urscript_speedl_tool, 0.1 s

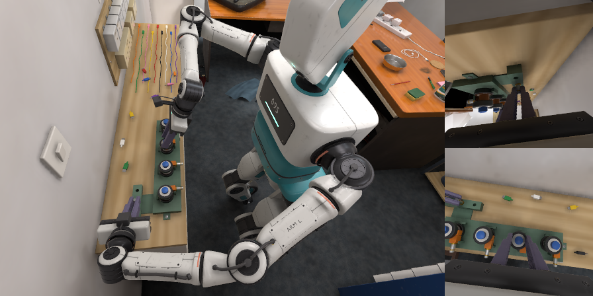R -140 716 522, -37 93 -5, -12 0 99, 35. L -211 755 292, -11 58 81, -99 0 -13, 10. Base. Camera 1617, 9 82 57, 99 -10 0

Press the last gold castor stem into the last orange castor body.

speedl(in_tool([0.000, 0.000, 0.000, 0.00, 0.00, 0.00]), a=5) # right
rq_move(185) # right
speedl(in_tool([0.000, 0.000, 0.000, 0.00, 0.00, 0.00]), a=5) # left
rq_move(255) # left
set_base([0.000, 0.000, 0.00])
